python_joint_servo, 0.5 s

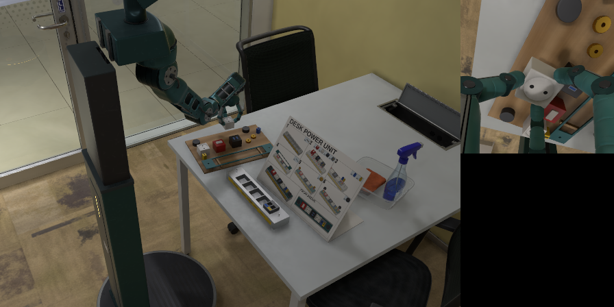R joints -30 33 64 33 -75 121, 504 309 101, 0 0 -100, -7 -100 0, 43, tips 0 -25 150, 27 16 152, -28 16 152. Torso joints 723. Base. Camera -359 -1269 1323, 38 69 -62, 88 -47 2
arm.servo_j([-0.518, 0.582, 1.123, 0.585, -1.315, 2.120])
arm.gripper.move(0.043)
arm.move_thumb(0.000, -0.025, 0.150)
arm.move_index(0.027, 0.016, 0.152)
arm.move_middle(-0.028, 0.016, 0.152)
torso.move(0.723)
base.move(0.000, 0.000, 0.000)

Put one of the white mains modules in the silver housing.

arm.servo_j([-0.517, 0.580, 1.131, 0.584, -1.321, 2.122])
arm.gripper.move(0.028)
arm.move_thumb(0.000, -0.010, 0.143)
arm.move_index(-0.003, 0.002, 0.136)
arm.move_middle(0.002, 0.002, 0.137)
torso.move(0.756)
